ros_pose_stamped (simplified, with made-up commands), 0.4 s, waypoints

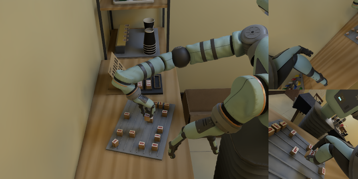R 503 -118 84, 0 0 -100, -94 35 0, 8, tips 13 24 104, 13 53 105, 6 37 57. L 392 326 391, 0 0 -100, -100 0 0, 81, tips 13 10 103, 18 -89 104, 3 -89 105. Base. Camera 491 738 903, 6 -78 -62, -100 -3 -6
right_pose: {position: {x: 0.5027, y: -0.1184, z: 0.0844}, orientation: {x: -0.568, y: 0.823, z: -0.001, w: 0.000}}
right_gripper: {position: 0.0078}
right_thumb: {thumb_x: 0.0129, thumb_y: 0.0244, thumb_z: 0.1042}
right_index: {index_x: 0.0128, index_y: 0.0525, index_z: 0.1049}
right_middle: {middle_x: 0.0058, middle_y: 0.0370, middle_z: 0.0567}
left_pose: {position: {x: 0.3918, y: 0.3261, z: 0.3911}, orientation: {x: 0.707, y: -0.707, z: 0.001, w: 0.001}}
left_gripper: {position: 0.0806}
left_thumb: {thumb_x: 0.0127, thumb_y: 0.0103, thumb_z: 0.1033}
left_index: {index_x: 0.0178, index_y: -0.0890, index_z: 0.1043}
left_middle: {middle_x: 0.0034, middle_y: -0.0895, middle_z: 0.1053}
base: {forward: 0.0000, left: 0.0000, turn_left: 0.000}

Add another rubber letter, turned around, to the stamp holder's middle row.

right_pose: {position: {x: 0.5008, y: -0.1881, z: 0.0860}, orientation: {x: -0.308, y: 0.951, z: 0.003, w: -0.002}}
right_gripper: {position: 0.0000}
right_thumb: {thumb_x: 0.0160, thumb_y: 0.0510, thumb_z: 0.0927}
right_index: {index_x: 0.0182, index_y: 0.0266, index_z: 0.0919}
right_middle: {middle_x: 0.0058, middle_y: 0.0370, middle_z: 0.0538}
left_pose: {position: {x: 0.3919, y: 0.3248, z: 0.3914}, orientation: {x: 0.707, y: -0.707, z: 0.000, w: 0.001}}
base: {forward: 0.0000, left: 0.0002, turn_left: 0.000}
